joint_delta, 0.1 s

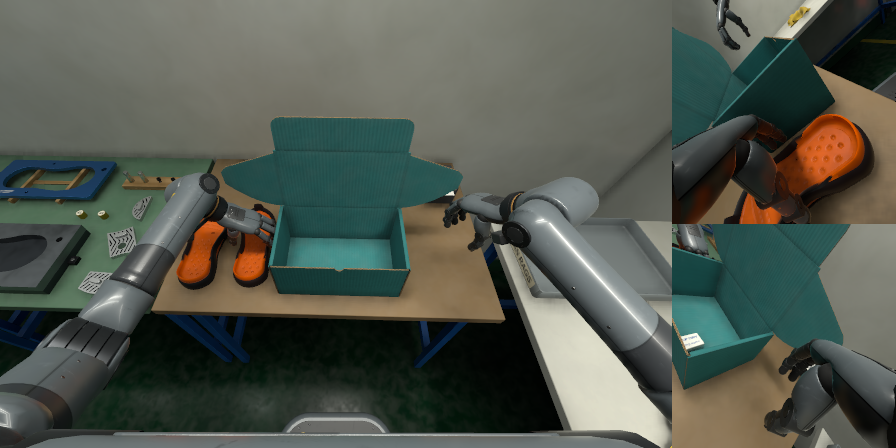R joints -2 51 -9 125 47 -66 9, 508 -283 191, 0 1 -100, 92 40 1, 56, tips 17 11 124, 27 83 125, 6 83 125, -16 84 121. L joints 24 30 -16 77 69 -79 -79, 576 231 54, 10 1 -99, -3 100 1, 92, tips 16 8 123, 29 -101 125, 6 -101 124, -17 -101 121. Torso joints 763. Base. Head 0 52. Camera 126 0 711, 62 0 -79, 0 -100 0

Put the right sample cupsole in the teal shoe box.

R500500500500500500500501t500500500i500500500m500499500r500500500 L508488492459497520474499t500500500i500501500m500500500r500500500 B500500500
